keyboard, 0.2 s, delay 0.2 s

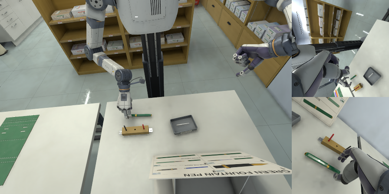R -174 703 481, -1 100 -1, -8 -2 -100, 47, tips 15 16 124, 24 77 125, 7 77 125, -10 41 62, -21 39 56. L 320 431 467, -65 75 -14, 3 -16 -99, 0, tips 37 -39 120, 20 -42 64, 5 -40 64, -10 -37 59, -22 -37 55. Base. Camera 755, -9 76 64, 99 11 0

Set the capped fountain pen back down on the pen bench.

R> a26 r40 w9 k8 q5 j1 ring 0 1 1 little 0 0 1
